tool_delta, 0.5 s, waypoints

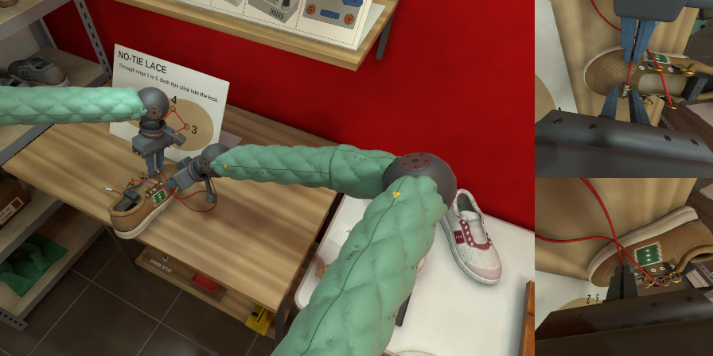R -282 862 660, -72 67 16, -47 -30 -83, 3. L -332 841 702, -15 97 -21, -59 -26 -77, 20. Base. Camera 928, -1 79 62, 100 1 0

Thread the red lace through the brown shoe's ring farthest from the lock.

R500500500500500500502 L500501500501500500494 B500500500
